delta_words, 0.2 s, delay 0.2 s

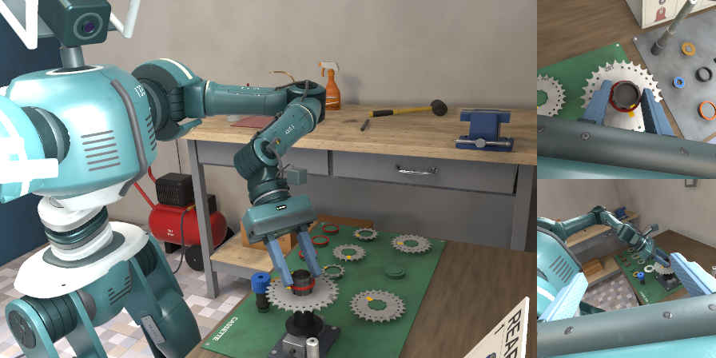R -297 146 554, 73 19 66, 66 6 -75, 110. L 21 401 674, 29 74 -60, -90 0 -43, 40. Base. Camera 536, -3 33 94, 100 7 0

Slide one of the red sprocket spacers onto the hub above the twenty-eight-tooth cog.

R right 0 L down 11 close 8 B500500500
